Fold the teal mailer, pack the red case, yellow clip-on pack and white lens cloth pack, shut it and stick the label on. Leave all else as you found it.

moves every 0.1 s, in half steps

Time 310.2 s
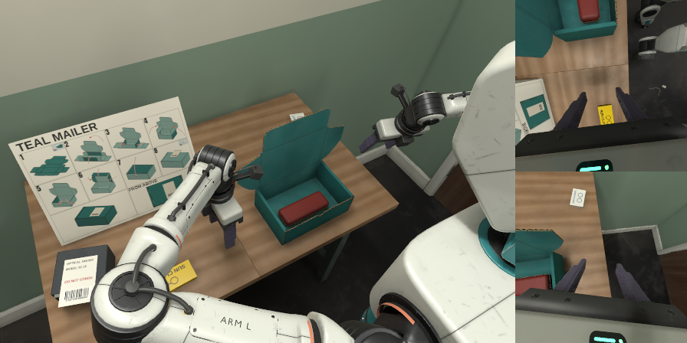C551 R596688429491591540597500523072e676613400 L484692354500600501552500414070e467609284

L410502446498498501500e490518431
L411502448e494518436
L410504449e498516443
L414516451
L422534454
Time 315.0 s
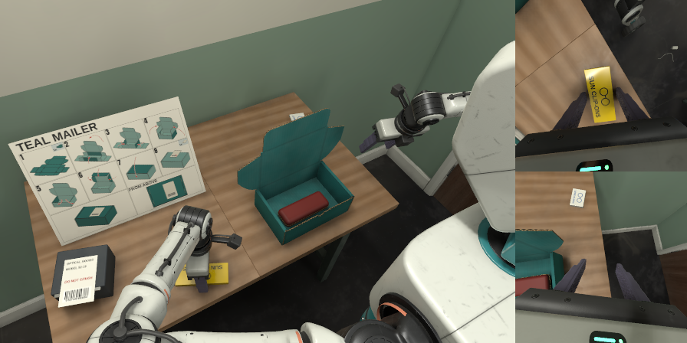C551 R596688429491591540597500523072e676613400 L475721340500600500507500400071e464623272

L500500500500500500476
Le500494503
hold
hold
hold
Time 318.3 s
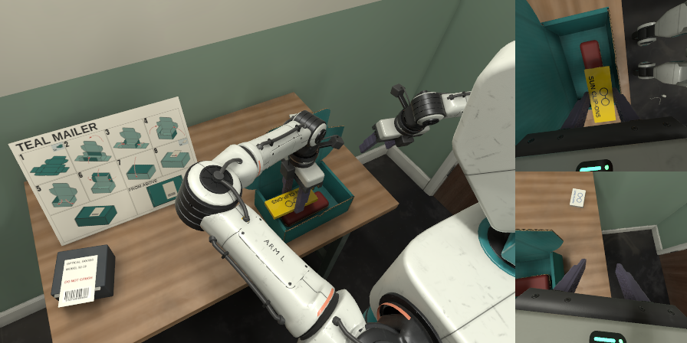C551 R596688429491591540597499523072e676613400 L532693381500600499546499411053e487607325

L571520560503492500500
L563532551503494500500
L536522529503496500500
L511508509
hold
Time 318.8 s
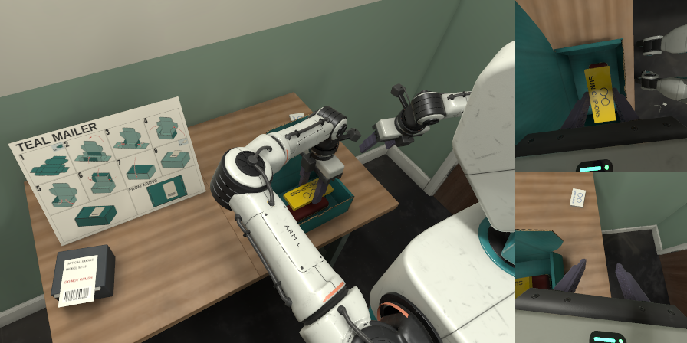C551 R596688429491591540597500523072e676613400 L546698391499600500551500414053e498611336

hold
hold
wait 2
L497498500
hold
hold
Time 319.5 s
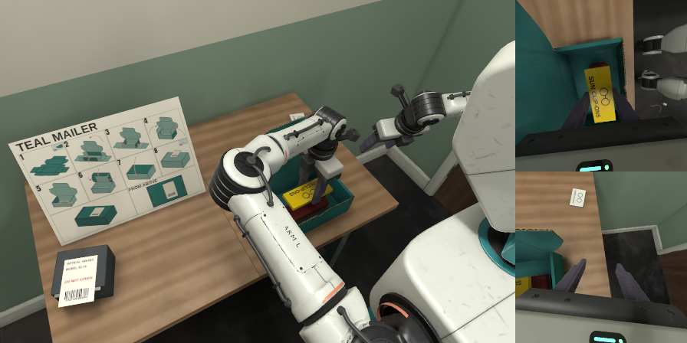C551 R596688429491591540597500523072e676613400 L545698391500600500551500414053e498611336

hold
L500544500e501520504
L500584500e506536510
L500574500
L500538500502500499515
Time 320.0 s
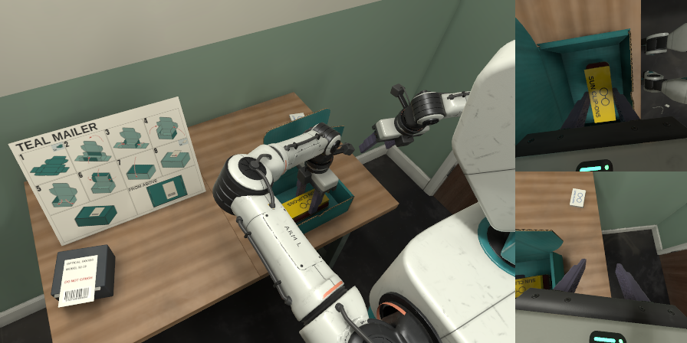C551 R596688429491591540597500523072e676613400 L545711391500600500550500414053e499617338

L500514500
L500504500500500500500
hold
hold
hold
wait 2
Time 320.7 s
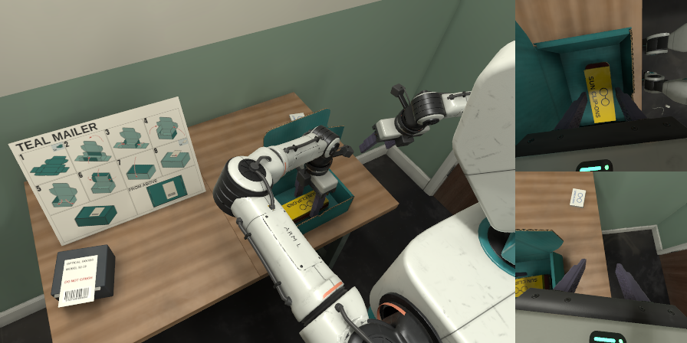C551 R596688429491591540597500523072e676613400 L545712391500600500550500414068e499619338

L500454500
L496410498500500500497
L484400490502500499500e476444473
L464416481502500496500e461452459
L440446468502500493500e440474441
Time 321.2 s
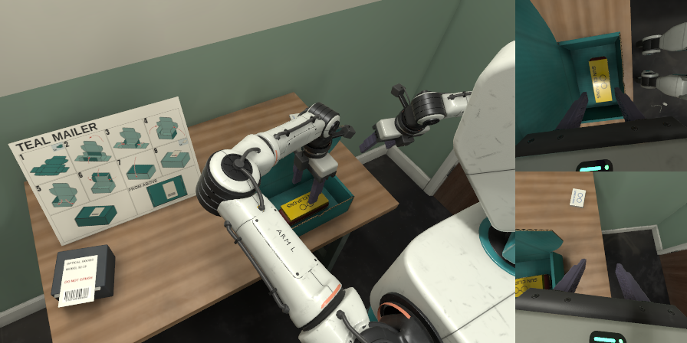C551 R596688429491591540597500523072e676613400 L539691388502600502551501414065e493608331

L419474457502500490500e425494424
L410484452505500490500e423498410
L410484452505500490500
L411484453505500490500
L411486456503500492500
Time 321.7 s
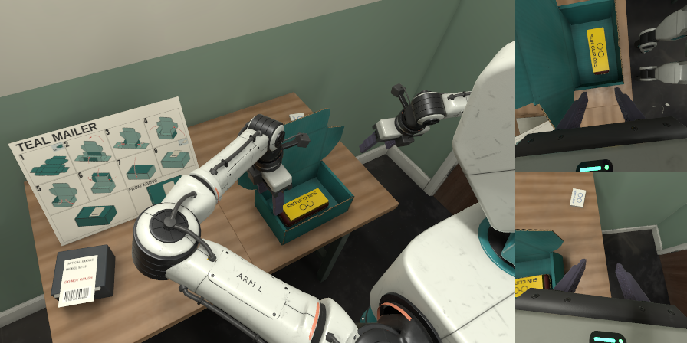C551 R596688429491591540597500523072e676613400 L514686375512599508551501414065e474608306

L409486463503500492500e464512417
L408484480504500489500e475512432
L414484517505500490500e490512477
L422488553505500493500e504506520
L430490575503500495500
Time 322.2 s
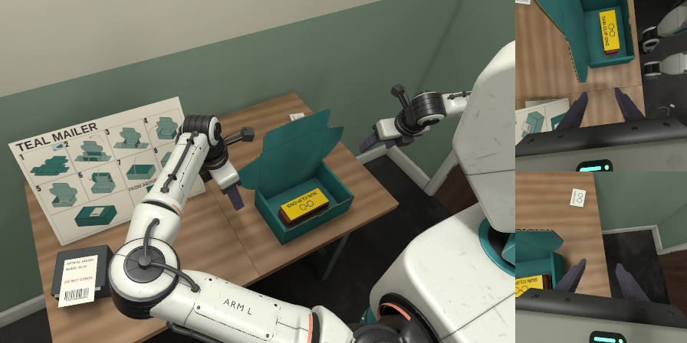C551 R596688429491591540597500523072e676613400 L490682379521597512551500414065e468612295

L440490577503500495500
L466494549
hold
L500498503
hold
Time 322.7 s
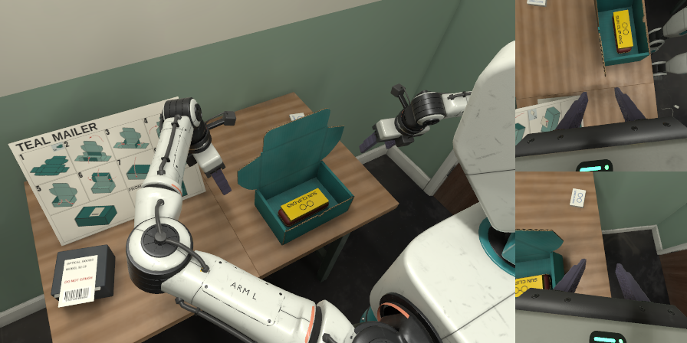C551 R596688429491591540597500523072e676613400 L484681387523596513550500414065e471613303

hold
R504500499 L504500502 B500500501
R509500498 L507500502 B501500504
R512500495500502500500 L510500502500502500500 B503500508
R513500494 L510500502 B504500511
R518500493500504500500 L514502504500504500500 B505500514
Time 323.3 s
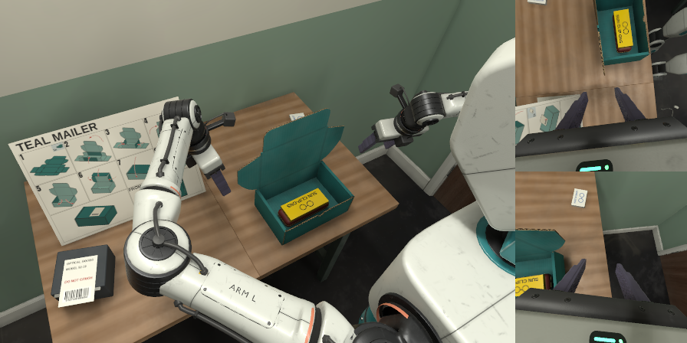C551 R595688428490591540597500525072e676613401 L483681386522597513552500414065e471613302

R525500489500504500500 L518500506500504500500 B506500516
R531502490499504498500 L523500509500504500500 B506500518
R535502490499506498500 L527500512500506500500 B507500520
R539500488500508500500 L531500514500508500500e509492518 B507500521
R542500489500508500500 L530500517500508500500 B507500522
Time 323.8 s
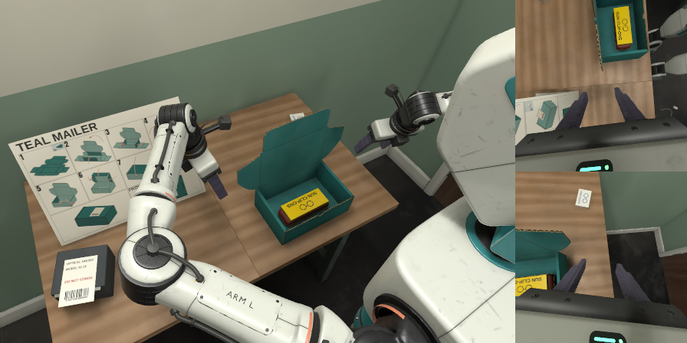C551 R592688428489591539596500527072e673615407 L481681384522597514553500415065e470612299

R546500489500508500500 L533500518500508500500 B508500522
R545500488500508500500 L535500519500508500500 B508500521
R545500489500508500500 L535500523500508500500 B507500520
R547500491499508498500 L533500521500508500500 B506500519
R542500492499508498500 L532500520500508500500 B506501517
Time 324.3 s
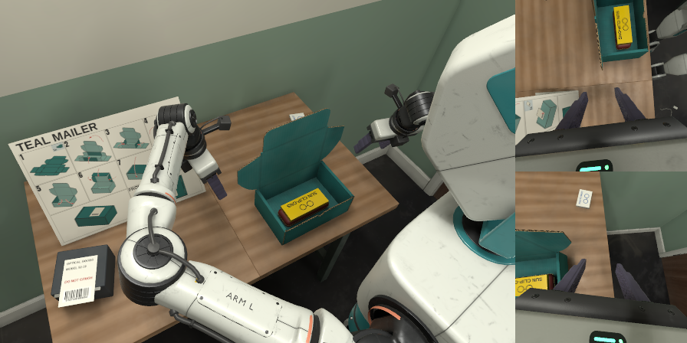C551 R592688428489591539596500527072e673617411 L481681383522597514553500415065e470612299

R537500492500508500500 L528500518500506500500 B505501514
R534500494500506500500 L523500519500506500500 B504500512
R530500496500506500500 L522500518500506500500e510494522 B503499509
R526500497 L519500517500504500500 B502500506
R520500498500504500500 L512500514500504500500
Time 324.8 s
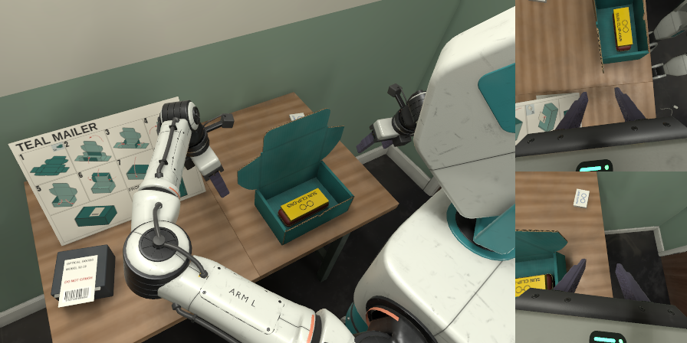C551 R594688429490591539597500526072e675619412 L483681386522597513552500415065e471612301

R512500498 L507500508
R509500500500502500500 L508500507502502499500
R505500502499502498500 L506500506
R503500501
hold
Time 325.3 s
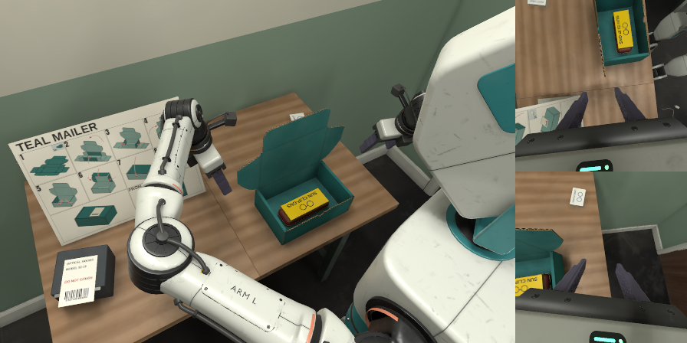C551 R596688428491592539597499524072e677620411 L484681387523596514551500414065e472612303

L500500500
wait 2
E496501
E479505
E456510
E442512
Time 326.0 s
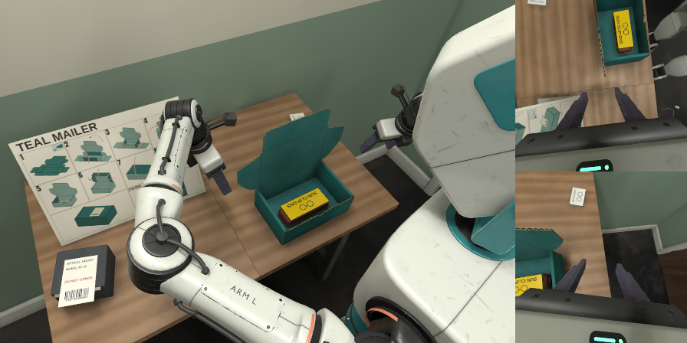C551 R596688428491592539597499524072e677620411 L484681387523596514551500414065e472612303

E449511
hold
hold
hold
hold
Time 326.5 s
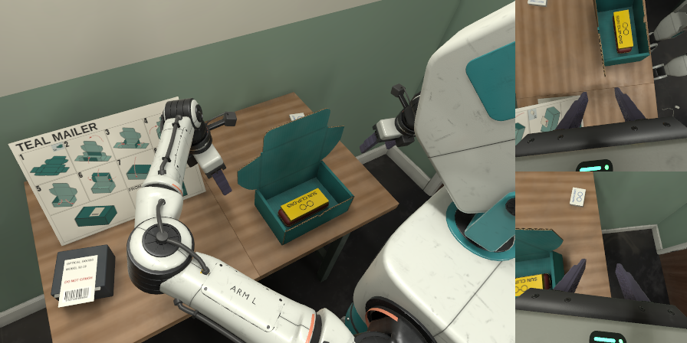C551 R596688428491592539597499524072e677620411 L484681387523596514551500414065e472612303

hold
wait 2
R485498542
R468496583
R459498594
R457500591501498501500
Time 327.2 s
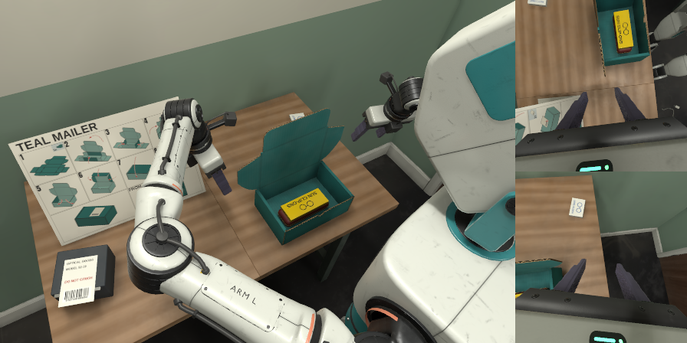C551 R592688440491592539597499523072e671619414 L484681387522596514551500414065e472612303

R450500586e448488524
R443502585e437488527
R436504580e429494526
R432508576e423496524
R430508575e419496519
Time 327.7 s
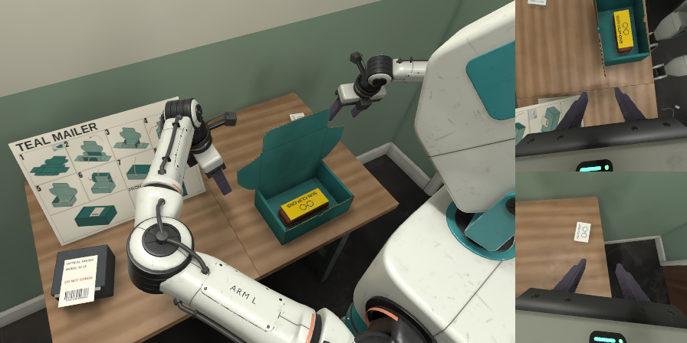C551 R574689465491592539597500524072e653616421 L484681387522597514551500414065e472612303

R430508575
R429508573
R429514570
R435534562
R441556551
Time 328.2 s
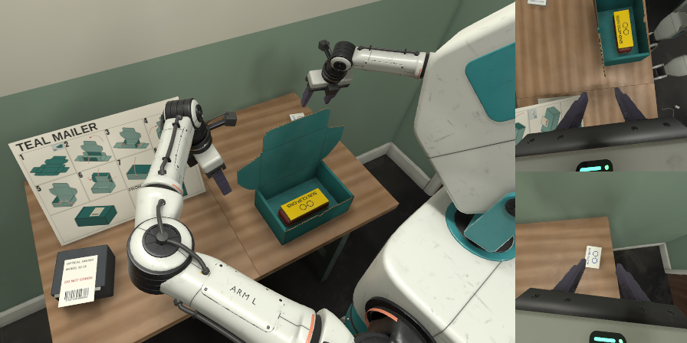C551 R555694484491592538597500524072e627621423 L484681387522597514551500414065e472612303

R457576533
R471584516e451542489
R487556507
R496518501
R500500500501500501500
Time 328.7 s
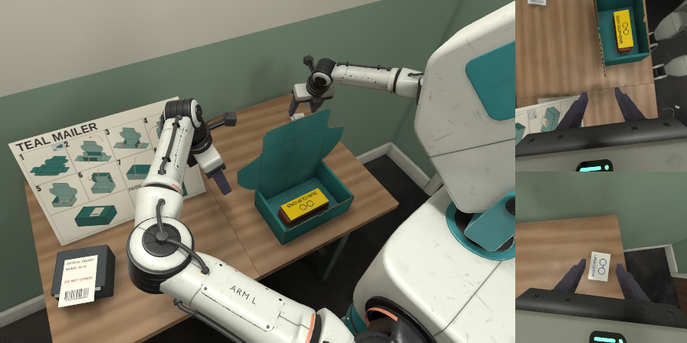C551 R548709489491592539597500524072e615629421 L484681387522596514551500414065e472612303

R500500500
R499504501
R497524506
R497542508
R497546506
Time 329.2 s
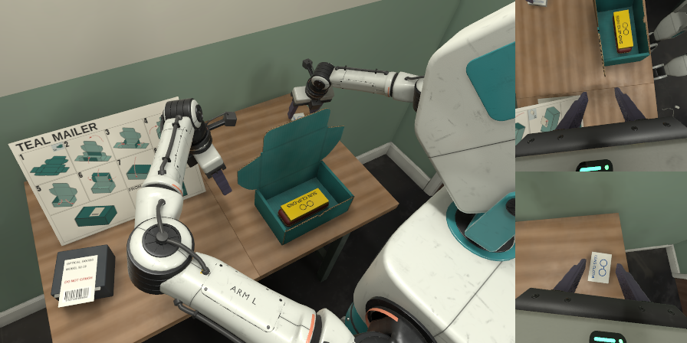C551 R548713490490591539597500524072e613633420 L484681387523596514551500414065e472612303

R499536501
R500522500
R501512501
R500506500
hold
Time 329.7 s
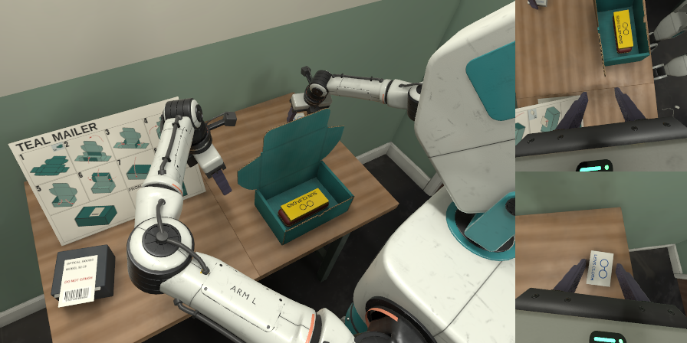C551 R548720490490591539597500524072e611636419 L484681387523596514551500414065e472612303

hold
R500500500500502500476
hold
hold
hold
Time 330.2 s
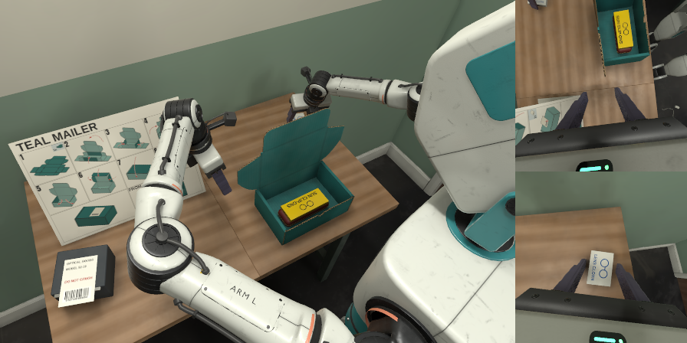C551 R548720490490591539597500523069e611636419 L484681387523596514551500414065e472612303

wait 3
R500500500500500500494
hold
hold
R503454500500496500500
R507406499500494500500
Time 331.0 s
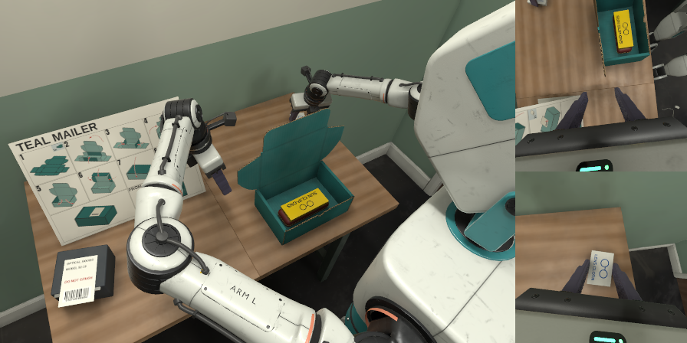C551 R548716490490591540597500525054e613634420 L484681387523596514551500414065e472612303

R514388495500492500500e546434517
R517398486499488499500e551440510
R529424470499478499500e575452509
R542450454499468499500
R549472447499464501500
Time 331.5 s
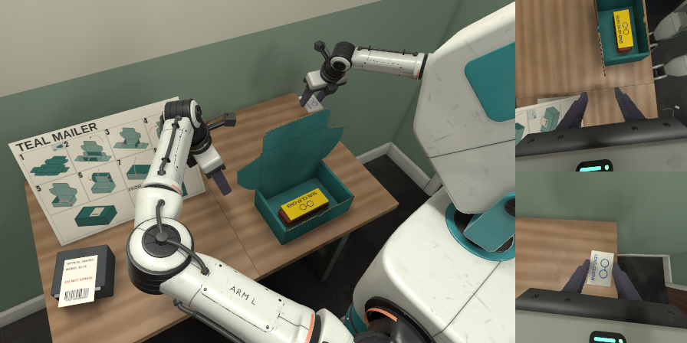C551 R555692484483591538591499541054e632620424 L484681387523596514551500414065e472612303

R550486442499462501500
R548494440499462499500
R548496440499462499500
R550496442497462500500
R551494440497462500500e576498475
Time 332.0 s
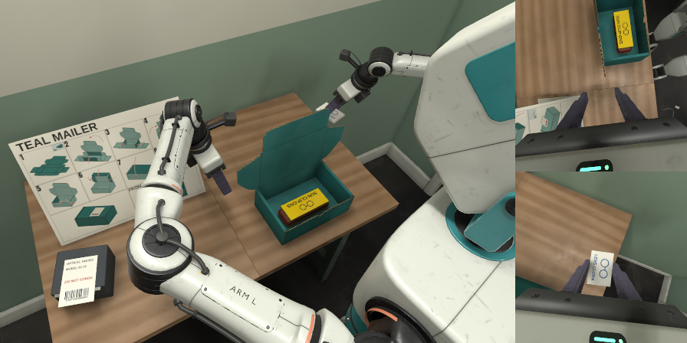C551 R569689468471591529571500571054e658620420 L484681387523596514551500414065e472612303

R550496439499462499500
R548496438499464499500
R548498435499464499500
R546498432499462501500
R544500428497462500500
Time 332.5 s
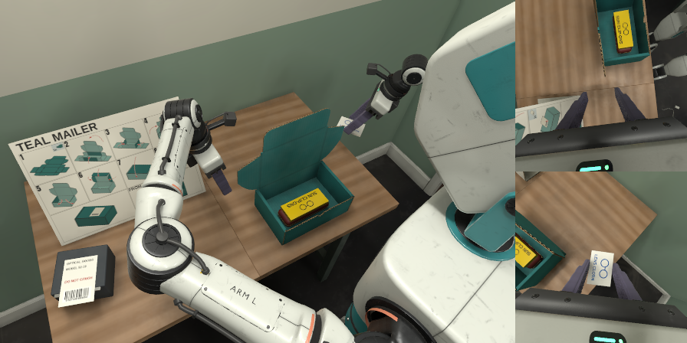C551 R582688450462591517541500591054e677622411 L484681387523596514551500414065e472612303

R542500425499462499500
R537502420499462499500
R532504417499462499500
R515506417499462499500
R494506418499464501500
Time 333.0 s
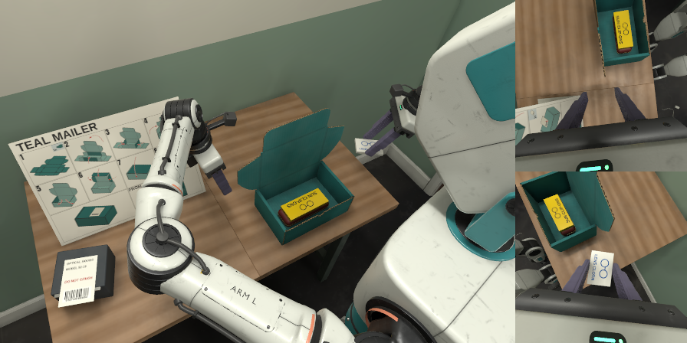C551 R591689428459591503506499600054e689625401 L484681387523596514551500414065e472612303

R464506418499464501500
R443506422499464499500
R424506432499468499500e432484556
R411506438499472501500e416482560
R407504442499474501500e404484558
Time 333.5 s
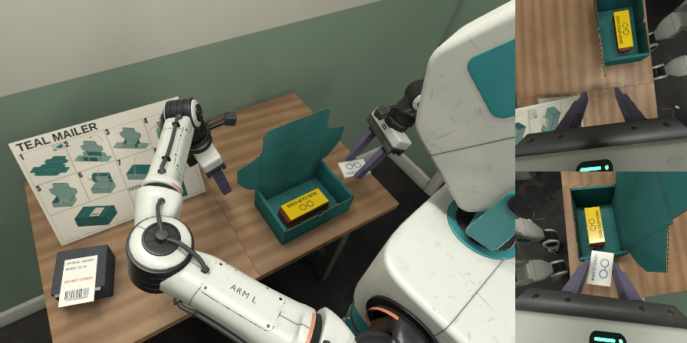C551 R574690407461591489474500596054e675622412 L484681387522596514551500414065e472612303

R408504447500474500500e395490553
R408504447501474501500e394490543
R408510447500474503500e390494533
R412528457500480503500e395506523
R424544467499488501500
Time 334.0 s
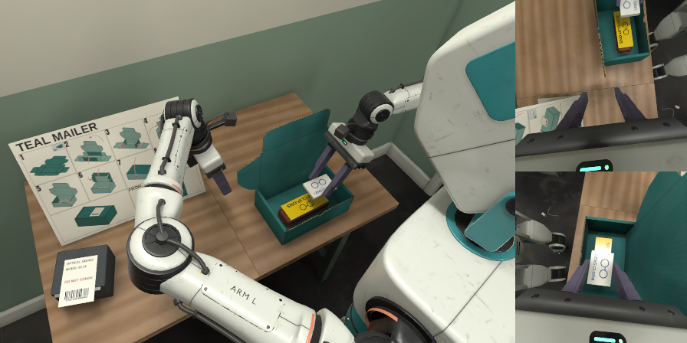C551 R549694392465592480451500587054e644620423 L484681387522596514551500414065e472612303

R457534483
R487512495501500501500
R501500501501500501500
hold
hold
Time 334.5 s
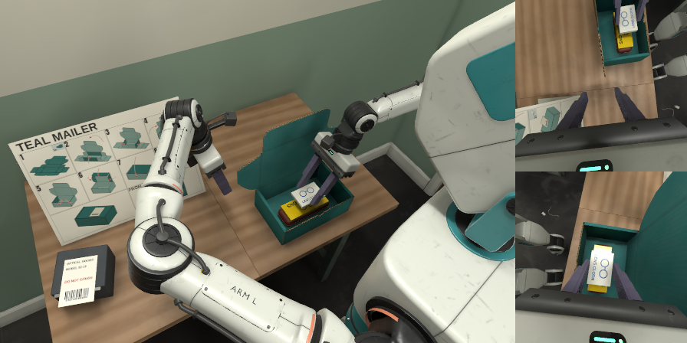C551 R543698390465591479449500586054e638622424 L484681387522596514551500414065e472612303

R500528503
R498552504
R497548503
R499532501500500500515
R501516499
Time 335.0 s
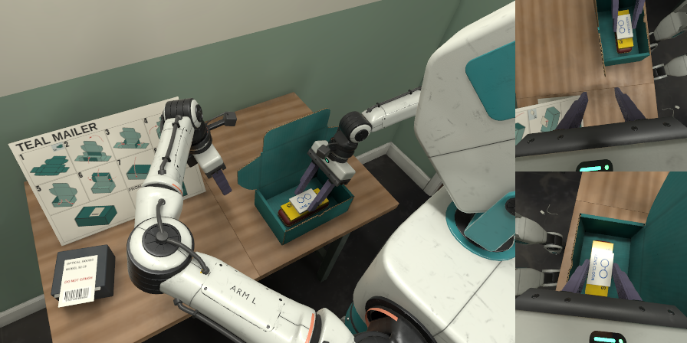C551 R543708391465591479449501586054e636627424 L484681387523596514551500414065e472612303

hold
hold
hold
hold
hold
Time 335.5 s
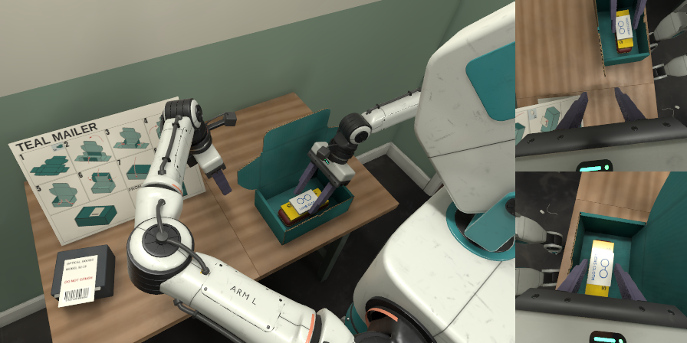C551 R543708391465591479449500586069e636627424 L484681387523596514551500414065e472612303

hold
hold
hold
R508456503
R520414509500500500471e534458498 Le500500500
R542418521e561460494
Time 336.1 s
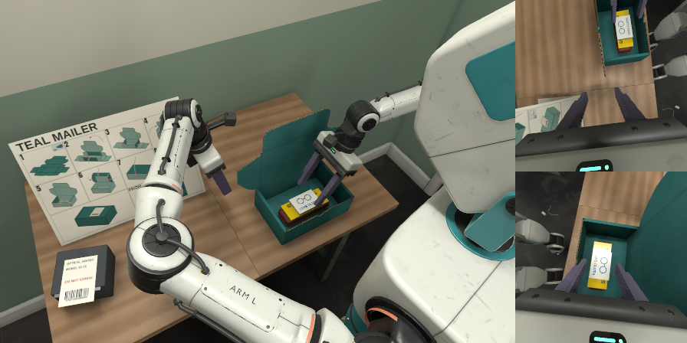C551 R546697392465591479449500586069e640623424 L484681387523596514551500414065e472612303

R563440534499500501500e581480486
R577462546497500503500e601494479
R582478552497498503500e600502471
R585484554497498503500
R586484553499500501500
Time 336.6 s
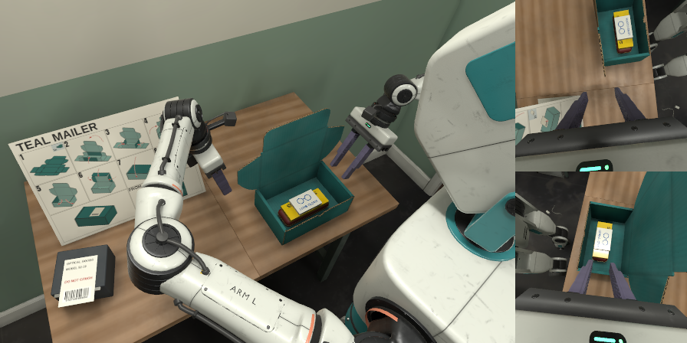C551 R568688406462590477449500586040e666621417 L484681387523596514551500414065e472612303

R586484553499500501500
R583484556499500501500
R575484561497500503500
R559486571497500503500
R521488583497500503500
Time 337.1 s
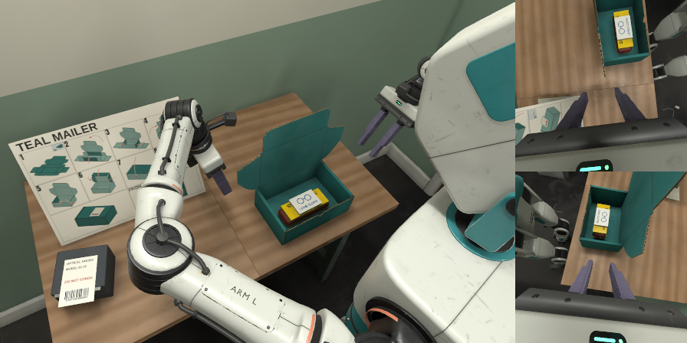C551 R588683424459588475449500586040e683624406 L484681387523596514551500414065e472612303

R478490587497500503500
R443494562497500506500e441490540
R423498529497500508500e443490535 L497500506
R415500492496502510500e451494527 L491502534
R413504464496502510500 L487506562
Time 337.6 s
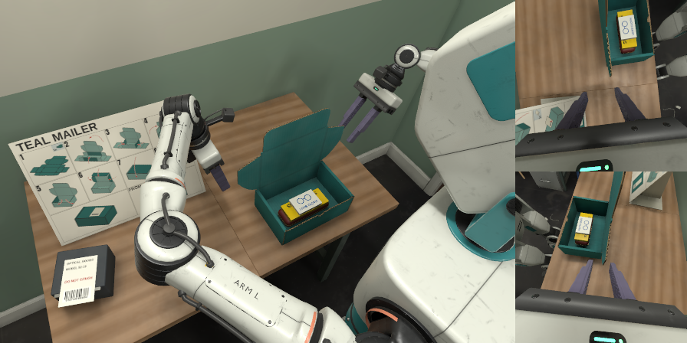C551 R570682432453583471449501586040e669622416 L483681392523596513551500414065e473613306

R412506451496500510500 L520508561499500501500
R414506447494500511500 L553506544
R415504448494502511500 L540502522
R421506454494502511500e457504513 L514500506
R450504470
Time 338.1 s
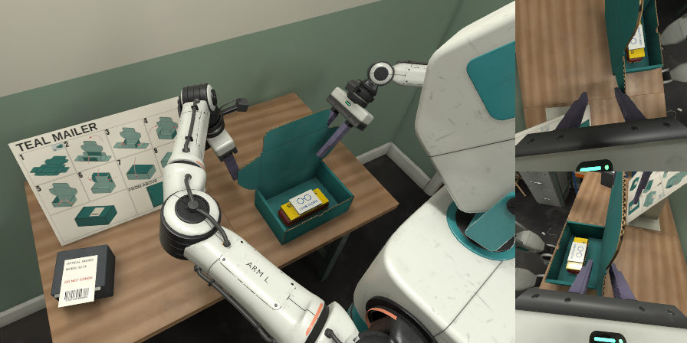C551 R547684419445577467449501586040e657624420 L490682400522597513551500414065e480615316

R485500490500500503500
hold
R501500501500500500460
R500500500500500500500
R500500500
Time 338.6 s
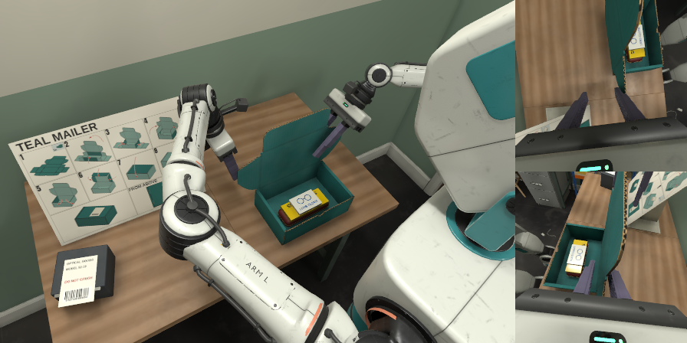C551 R546684418445577467449500586019e656623421 L490682400522597513551500414065e480614316

hold
hold
hold
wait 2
L520502481504500493500
L541504461509500486500e460502444
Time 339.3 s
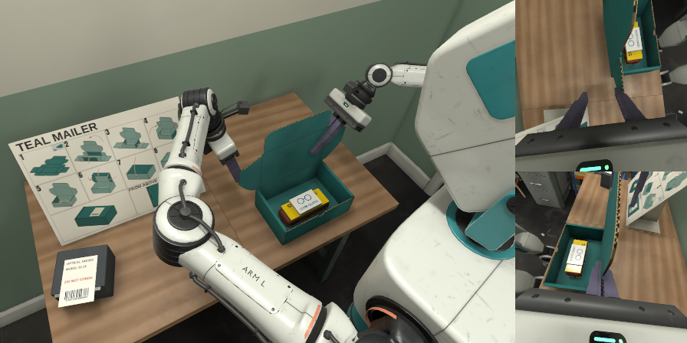C551 R547684418445577467449500586002e656623421 L493683397525596515551500414065e478615314

L549502464512500478500e462510440
L557502476513502473500e469522447
L564504492515502472500e477528458
L565504502515500472500
L563502514515500472500
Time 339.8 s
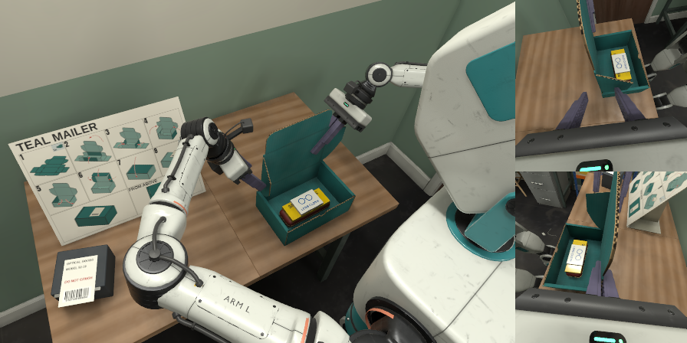C551 R547684418445577467448500586002e656624421 L507683393545585527550500414065e470620300

L557502525513500476500
L543502542509500483500
L528500550504500493460
L519500529501498499460
L516500502501498499460
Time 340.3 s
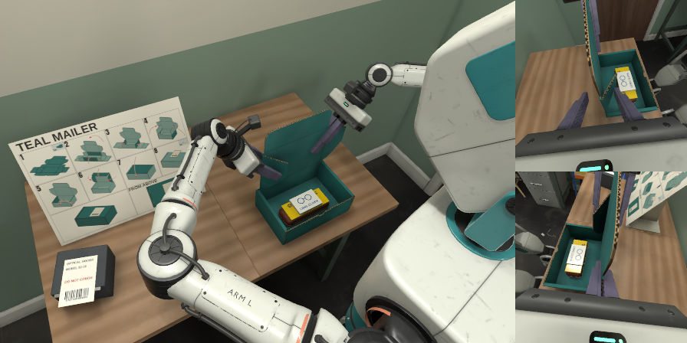C551 R547684419445577467449500586002e656624421 L518684402555577532550500414051e472627306

L507500493501498499460
L500500497500500500460
hold
hold
hold
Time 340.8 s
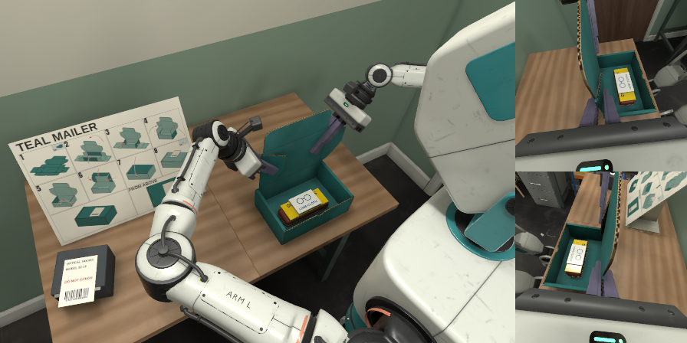C551 R547684418445577467449500586002e656624421 L519684401556577532550500413009e472627305

hold
L499500501500498500500
hold
hold
R500500500500500500521
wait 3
